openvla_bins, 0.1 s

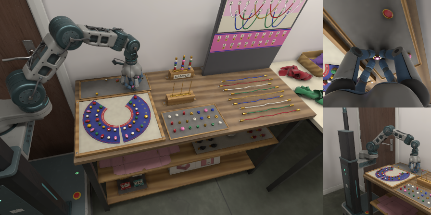R -163 -124 1127, -6 67 74, 87 -32 37, 22, tips 0 -21 157, 21 0 157, 0 20 157, -20 0 157. Base. Camera 787, 7 -67 -74

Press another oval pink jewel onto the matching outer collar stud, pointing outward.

128 129 129 128 128 128 20 128 128 128 128 128 128 128 128 128 128 128 128 128 128 128
